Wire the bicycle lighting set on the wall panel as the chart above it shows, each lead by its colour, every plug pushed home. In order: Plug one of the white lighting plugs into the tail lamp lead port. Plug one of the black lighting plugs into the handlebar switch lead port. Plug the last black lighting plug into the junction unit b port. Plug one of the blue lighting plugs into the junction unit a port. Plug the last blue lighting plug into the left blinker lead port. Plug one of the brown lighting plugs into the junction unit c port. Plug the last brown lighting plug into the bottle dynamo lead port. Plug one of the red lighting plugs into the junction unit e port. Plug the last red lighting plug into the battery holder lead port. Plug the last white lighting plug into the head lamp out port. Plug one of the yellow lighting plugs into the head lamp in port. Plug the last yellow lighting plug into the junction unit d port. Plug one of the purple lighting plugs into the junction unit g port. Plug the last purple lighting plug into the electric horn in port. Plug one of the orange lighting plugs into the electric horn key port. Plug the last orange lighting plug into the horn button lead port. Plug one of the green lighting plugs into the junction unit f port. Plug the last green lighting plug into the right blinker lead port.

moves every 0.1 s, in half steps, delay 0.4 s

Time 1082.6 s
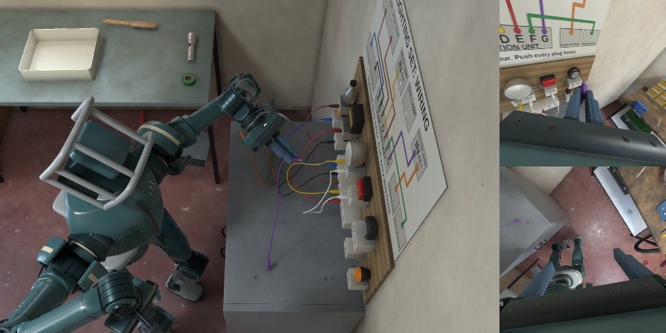C559 R436774319500600500453500412110e371749297 L530770419574548452446500416010e496792502

L546606438514458540500e531496399
L546604438510460541500e521490406
L556594447506466536500
L564586459502474531500
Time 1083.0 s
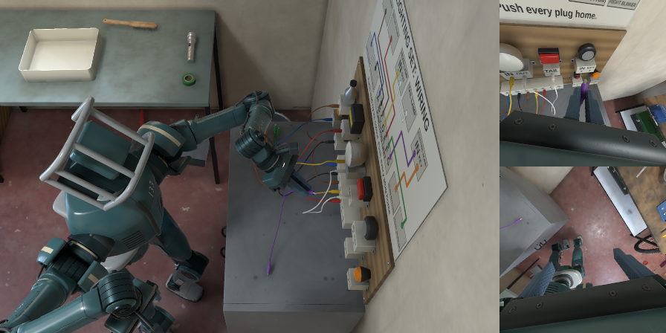C559 R436774319500600500453499412110e371749297 L539790409570568476468499405010e504793487

L566568476500484519500
L557548489
L539528497498500501500
L521512499
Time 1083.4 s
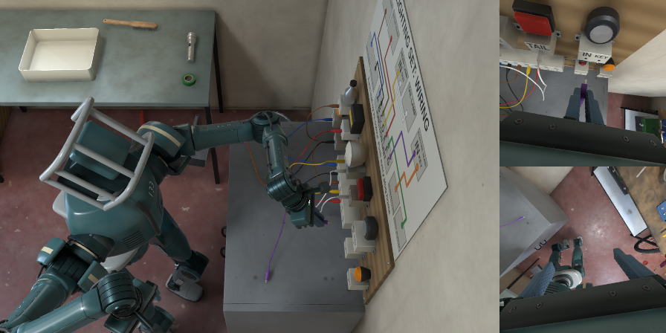C559 R436774319500600500453499412110e371749297 L552813396549587499497501400010e510795464

L508504499
L504500499500500500500
hold
hold
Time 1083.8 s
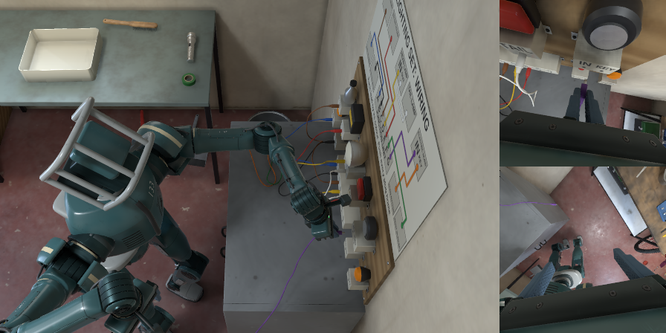C559 R436774319500600500453499412110e371749297 L561821395546589500500500400010e510797460

hold
hold
hold
hold
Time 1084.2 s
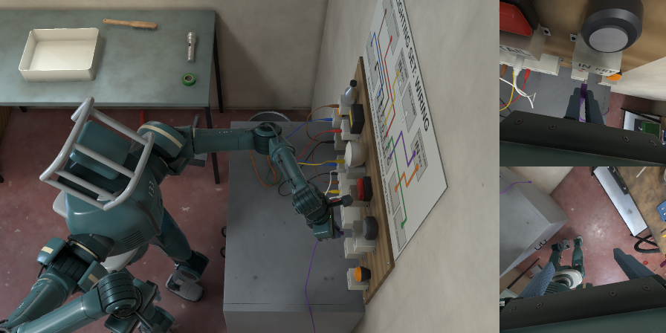C559 R436774319500600500453500412110e371749297 L561821395546589500500500400010e510797460

hold
hold
hold
hold
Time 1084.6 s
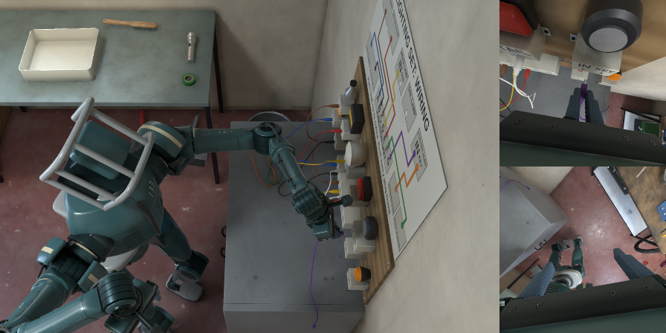C559 R436774319500600500453500412110e371749297 L561821395546589500500500400010e510797460

hold
hold
hold
hold
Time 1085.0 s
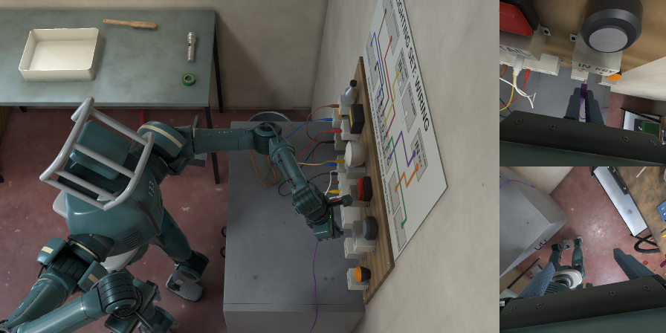C559 R436774319500600500453500412110e371749297 L561821395546589500500500400010e510797460

hold
hold
hold
hold
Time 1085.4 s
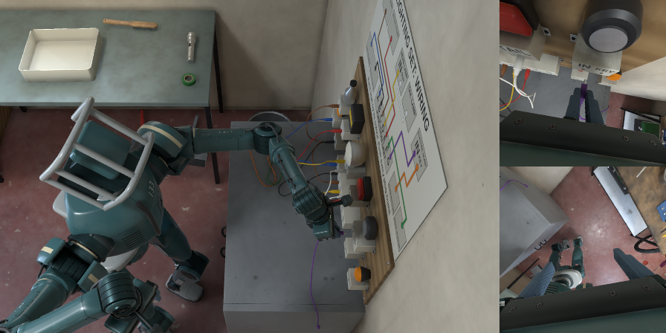C559 R436774319500600500453500412110e371749297 L561821395546589500500500400010e510797460

hold
hold
hold
hold
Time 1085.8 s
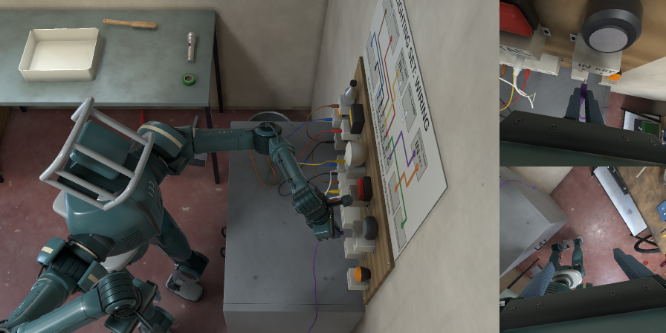C559 R436774319500600500453500412110e371749297 L561821395546589500500500400010e510797460

hold
hold
hold
hold
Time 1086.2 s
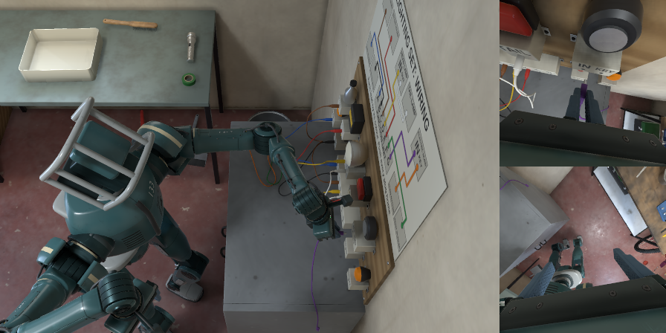C559 R436774319500600500453500412110e371749297 L561821395546589500500500400010e510797460

hold
hold
hold
hold
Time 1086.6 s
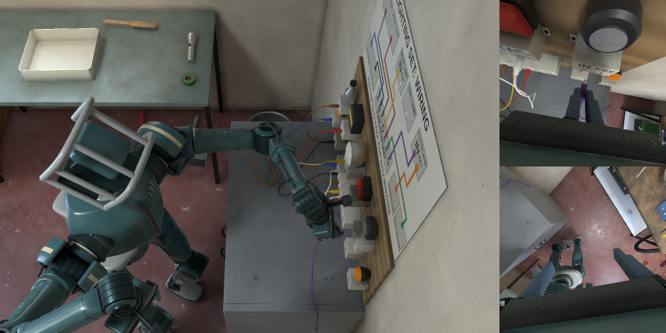C559 R436774319500600500453500412110e371749297 L561821395546589500500500400010e510797460

hold
hold
hold
hold
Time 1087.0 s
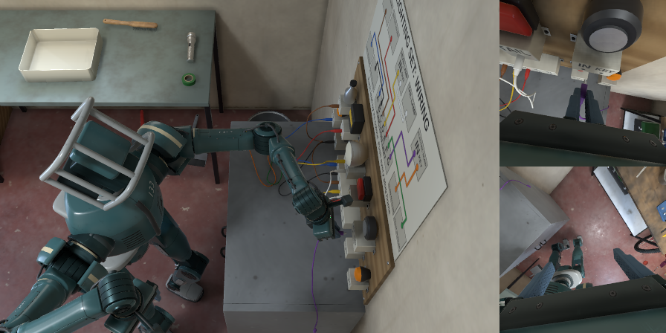C559 R436774319500600500453500412110e371749297 L561821395546589500500500400010e510797460

hold
hold
hold
hold
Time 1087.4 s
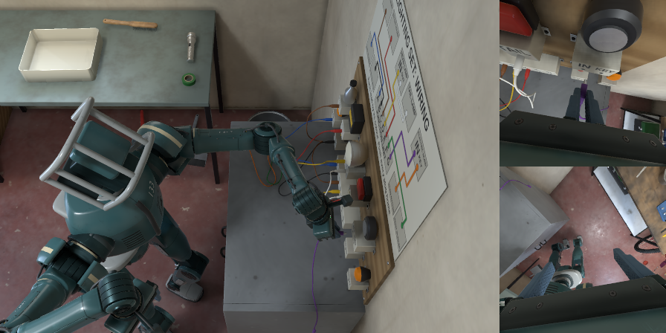C559 R436774319500600500453500412110e371749297 L561821395546589500500500400010e510797460

hold
hold
hold
hold
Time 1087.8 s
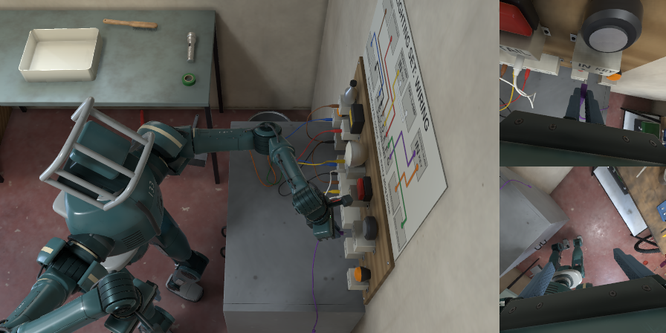C559 R436774319500600500453500412110e371749297 L561821395546589500500500400010e510797460

hold
hold
hold
hold
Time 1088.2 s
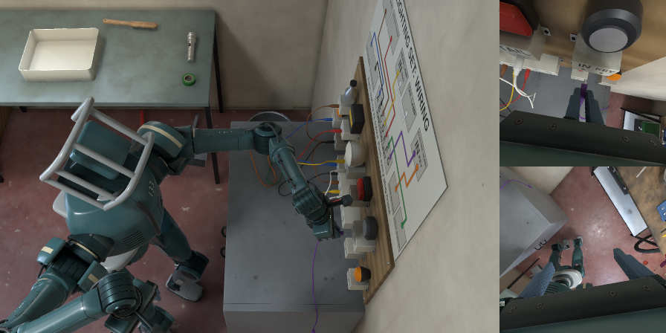C559 R436774319500600500453500412110e371749297 L561821395546589500500500400010e510797460

hold
L496500501
L480500505501500502500
L459498510
L436496516501500504500
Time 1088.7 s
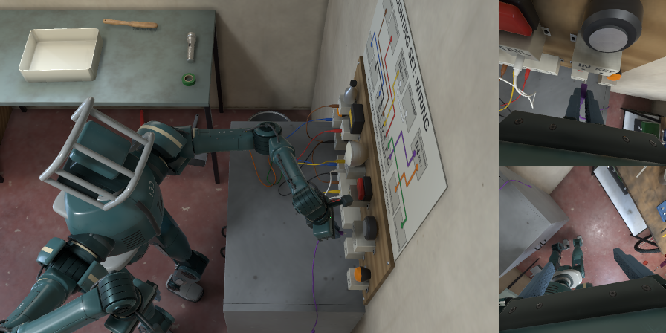C559 R436774319500600500453500412110e371749297 L561821395546589500500500400010e510797460

L419494521499500504500e497496535
L412494532500500506500e495480546
L412496545501500508500e490460556
L421502559501500510500e483456569
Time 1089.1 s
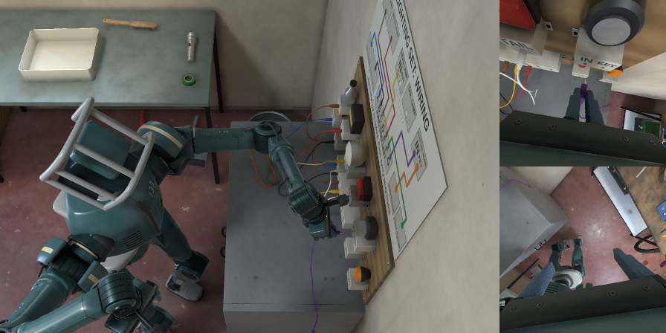C559 R436774319499600500453500412110e371749297 L555821396546589500500500400010e510798463

L429506571502498512500e480474577
L435504577500498513500
L438504578500500513500
L440504579502500512500
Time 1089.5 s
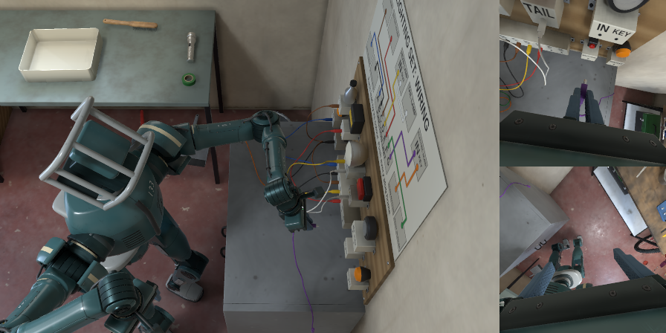C559 R436774319500600500453500412110e371749296 L540819401543590500500500400010e509794471

L441506581502500512500
L446506584501500510500
L451508586501500508500
L463512589
